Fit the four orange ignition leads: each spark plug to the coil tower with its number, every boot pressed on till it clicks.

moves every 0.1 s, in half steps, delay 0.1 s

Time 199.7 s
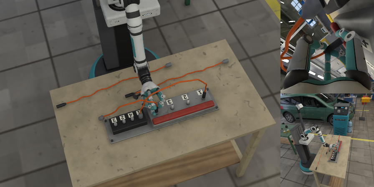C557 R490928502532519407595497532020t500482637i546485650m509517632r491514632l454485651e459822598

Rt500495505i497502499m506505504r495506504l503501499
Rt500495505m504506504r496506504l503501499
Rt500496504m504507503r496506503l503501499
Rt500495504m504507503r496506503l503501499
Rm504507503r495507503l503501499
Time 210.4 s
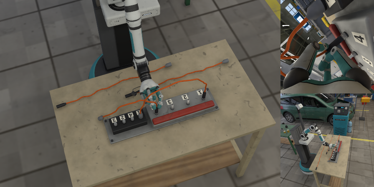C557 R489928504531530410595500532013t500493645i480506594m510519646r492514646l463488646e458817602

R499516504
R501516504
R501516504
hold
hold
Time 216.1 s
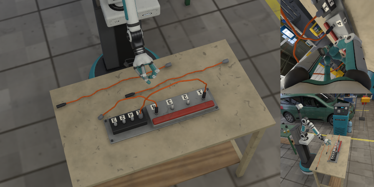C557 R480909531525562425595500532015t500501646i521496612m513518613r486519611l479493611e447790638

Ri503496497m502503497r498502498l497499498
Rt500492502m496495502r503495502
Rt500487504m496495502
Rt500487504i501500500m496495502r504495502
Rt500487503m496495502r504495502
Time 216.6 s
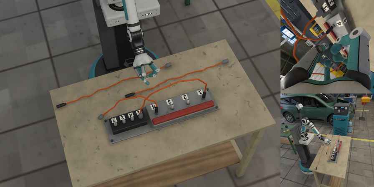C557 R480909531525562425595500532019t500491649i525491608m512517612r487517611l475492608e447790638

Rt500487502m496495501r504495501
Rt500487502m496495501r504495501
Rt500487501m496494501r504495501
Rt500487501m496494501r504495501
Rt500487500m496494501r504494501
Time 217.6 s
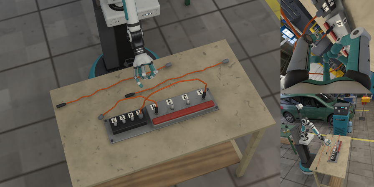C557 R480909531525562425595500532020t500462651i526492608m507504619r493504618l475492608e447790638

R482502498497496504500t500505497m495499502r505499502
R462508495496490507500t500505497m496500503r504500503
R441512490494484511500t500506497m496501503r504501503
R421514486493480513500t500505497m497501503r504501503
R409516486495476515500m497501504r503501504
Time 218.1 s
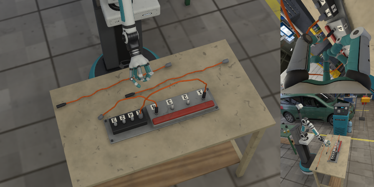C557 R471911529528561426591507540014t500470646i526492608m506504626r494503625l475492608e443791635

R402516483495474517500t500501499m498501504r502501504
R398512482496472520500m498502504r502502504
R396510481498472520500m499502504r501502504
R394508479500470520500m499503504r501503504
R391512476502468521500m500502504r500502504
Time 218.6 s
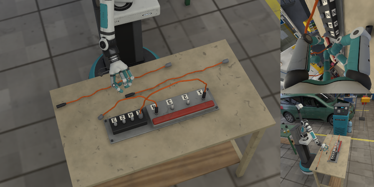C557 R445915524536564432576522561015t500472645i526492608m507507634r493506633l475492608e431795627

R387514475504468523500m500503504r500502504
R386522469506464524500m501502504r500502504
R389530464505462525500m501503504r499503504
R410546462507466524500m501503504r498503504
R441558460509472518500m502503504r498503504
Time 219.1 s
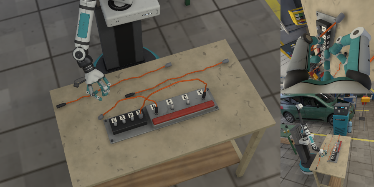C557 R416921515541574447547533582021t500472645i526492608m508511641r492510640l475492608e417806615

R477560463506482511500m502503504r498503504
R504554470503492507500m502503504r498503504
R516540481m502503503r498503504
R514530489500500502500t500498501
R507514493t500497502r499502501
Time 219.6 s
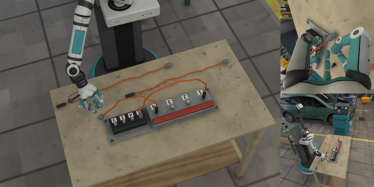C557 R413936507542579456534531588028t500472645i526492608m511516646r489515646l475492608e414817604

R504504499
R502498502
hold
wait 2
Ri494502502
hold
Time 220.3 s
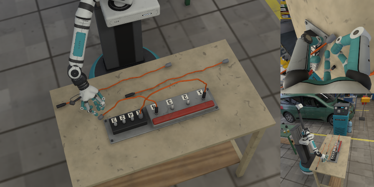C557 R413937507541579455534532588032t500469647i526492608m512516647r488517647l475492608e414817604

Ri494502502
Ri494502502
Ri494502502
Ri494502501
Ri494502501
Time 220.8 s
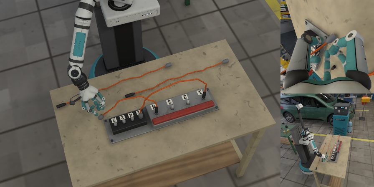C557 R413937507541579455534532588032t500469647i516495612m512516647r488517647l475492608e414817604

Ri494502501
Ri494502501
Ri494502501
Ri494502500
Ri494502500
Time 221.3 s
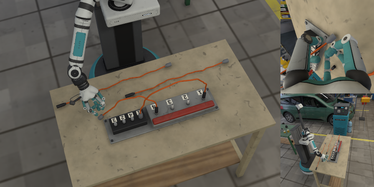C557 R413937507541579455534532588032t500469647i508498614m512516647r488517647l475492608e414817604

Ri494502500
Ri494502500
Ri493502499
Ri493502497
Ri493502495
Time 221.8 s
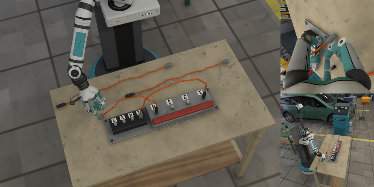C557 R413937507541579455534532588032t500469647i499500614m512516647r488517647l475492608e414817604

Ri493502494
Ri493502494
Ri494502493
Ri494502493
Ri494502493
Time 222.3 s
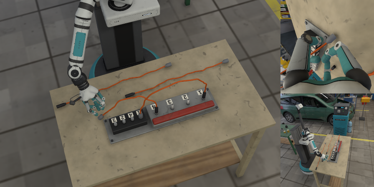C557 R413937507541579455534532588032t500469647i489503606m512516647r488517647l475492608e414817604

Ri494502493
Ri495502492
Ri495502493
Ri497501495
hold
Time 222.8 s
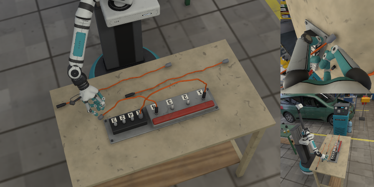C557 R413937507541579455534532588032t500469647i481506595m512516647r488517647l475492608e414817604

hold
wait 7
R502506500500502502500
R502516500499506504500
R504526499499510504500
R507532497499512504500
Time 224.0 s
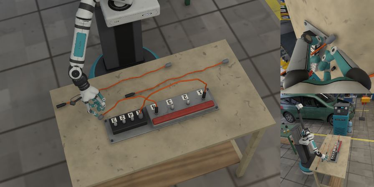C557 R413940506539580454536533587032t500469647i480506594m512516647r488517647l475492608e415818603

R509530496
R510524492
R508514491
R505510495
R502504498
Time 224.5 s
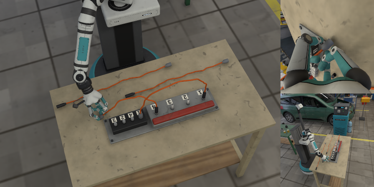C557 R415947504536580452540533586032t500469647i480506594m512516647r488517647l475492608e416822600

hold
hold
hold
Rt500509503m494492497r505493499
Rm491488492r509488492
Rt500511501m491488492r509488492
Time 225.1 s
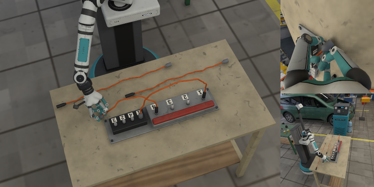C557 R416947504536580452540533586024t500473649i480506594m509513646r490514646l475492608e416822599

Rt500515496m492488491r508488491
Rt500521493m491489491r508489491
Rt500524490m491490491r509489491
Rt500527486r508490491
Rt500529484m491489490
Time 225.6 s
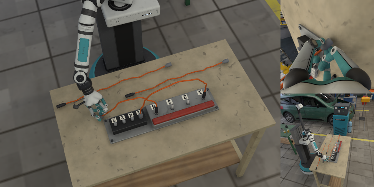C557 R416947504536580452540533586014t500477652i480506594m507508642r494508642l475492608e416822599

Rt500529483
Rt500529482
hold
hold
hold
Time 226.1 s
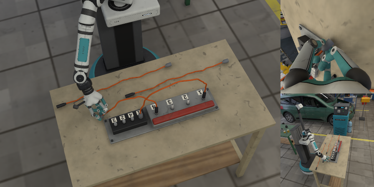C557 R416947504535580452540533586015t500480650i480506594m507511643r494511643l475492608e416822599

R502484502498502498500
R504468503497504495500
R508446502495506493500
R518432502494508489500
R537422497494510480500
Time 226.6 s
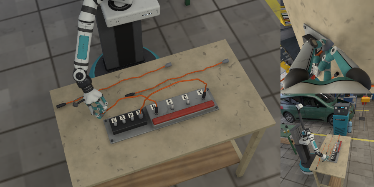C557 R417939504537578449544534583015t500480650i480506594m506511643r494512643l475492608e417816604

R556422495495512475500
R569434489496512469500
R580450485499510465500
R583468484501510462500
R581482483503508462500
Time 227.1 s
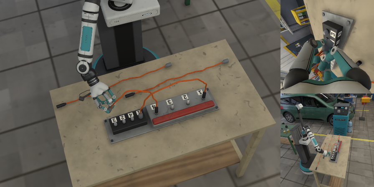C557 R434922501550565442560522577015t500480650i480506594m506511643r494512643l475492608e423811607

R576498485503506466500
R573508484503504472500
R562514488504502478500
R551514490503500482500
R538514493502500488500
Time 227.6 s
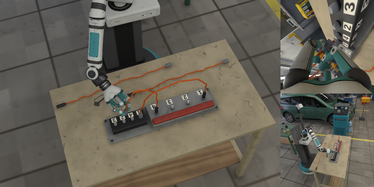C557 R453923496562553442567502574015t500480650i480506594m506511643r494512643l475492608e427816601

R528510493502500492500
hold
R504500501
hold
hold
hold
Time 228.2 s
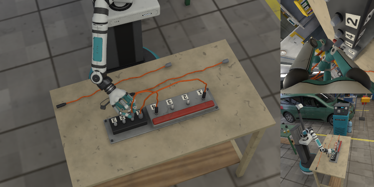C557 R458925495565550443567498574015t500480650i480506594m506511643r494512643l475492608e428818599

R498506502498500498500
R498516502499500496500
R498520502499502494500
R498518502499502494500
R498512502
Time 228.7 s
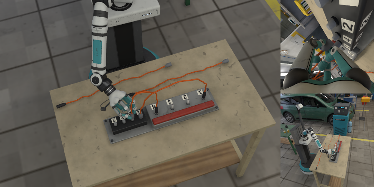C557 R458929495566547442567496574015t500480650i480506594m506511643r494512643l475492608e427822596

R500508502
R500504502
R500504502
R500504502
R500504502
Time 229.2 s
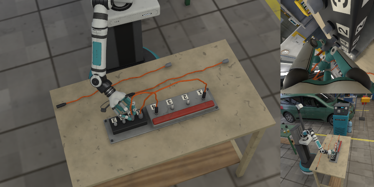C557 R458931495567547442567496574015t500480650i480506594m506511643r494512643l475492608e427823595

R500504502
hold
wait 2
R500502502
R500506502
R500508502
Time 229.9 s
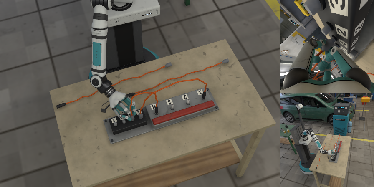C557 R458932495567547442567496574015t500480650i480506594m506512643r493512643l475492608e427824595

R500510502
R500508502
R500510502
R500512502
R500514502
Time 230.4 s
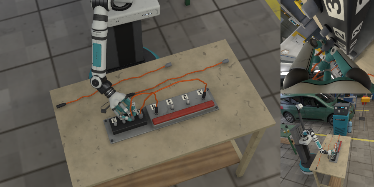C557 R458934495567546442567496574015t500480649i480506594m505512643r492512643l475492608e427825594

R502516502t500513495
R501518504t500519492
R502518502t500522489m494485490
R500518502t500526486m495486491r512488490
Rt500527484m494486490r511487490
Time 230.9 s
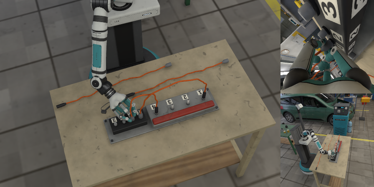C557 R458935495567546442567496574015t500480651i480506594m503512642r490511643l475492608e427826593

Rt500527485
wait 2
R502510502
R502504502
R502500502
R502498502
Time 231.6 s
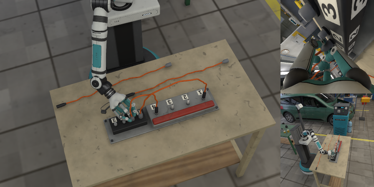C557 R458935495567546442567496574016t500480650i480506594m503512642r491512643l475492608e427826594

hold
hold
Rt500490499m505505500r496506500
hold
Rt500489499m505505500r496506500
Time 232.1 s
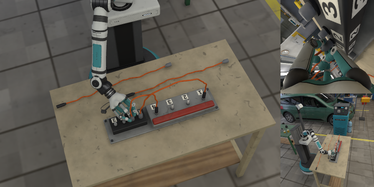C557 R458935495567547442567496574023t500475649i480506594m506514642r489514643l475492608e427826594

Rt500487499m505505499r496506499
Rt500495498m507507502r496505502
Rt500503497m506504504r498503503
Rt500509497m503501503r500500502
Rt500508498m501499502r501499502
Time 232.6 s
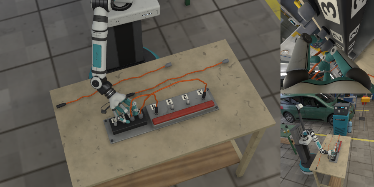C557 R458935495567547442567496574038t500470646i480506594m514521645r485521645l474492608e427826594

Rt500505499m500499502
hold
hold
R495494507m500499500
R487490512
R480484518t500499501
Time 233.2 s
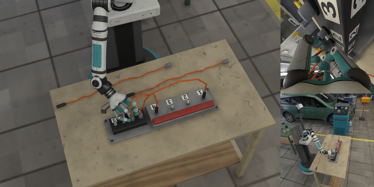C557 R457934495567547442567496574034t500475645i480506594m514520647r486520646l474492608e426825595

R475478524t500498501
R470470529503500505500
R465464532508500510500
R460454535511500514500
R458450537515500517500
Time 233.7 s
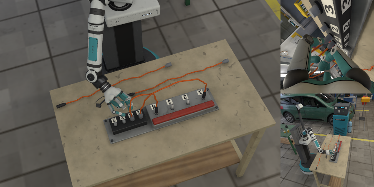C557 R449928502564552444568496573035t500473646i480506594m515520647r486520646l474492608e424815603

R463456533511500514500
R473470525509500508500
R487486514
R495494505
hold
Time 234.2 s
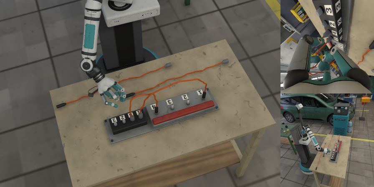C557 R442920508559561448568496573035t500473646i480506594m515520647r486520646l474492608e424808610

R500498502
Ri500500501l500500501
Rt500491503i505499516m505507503r495507503l494498513
Rt500472506i547485554m515521505r483523506l469490533
Rt500451504i603466550m530542503r475534505l435479531
Rt500452499i621460520m532544498r469543499l425476510
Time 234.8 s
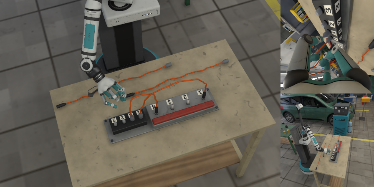C557 R442920508559561448568496573067t500456652i498501630m523532651r476533651l459487633e424808610

Ri590471491r481527497l442481490
Rt500482495m513517495r485521494l470490485
Rt500490497i515495489
Rt500493497
Rt500504499i507498494m500500499r499501499
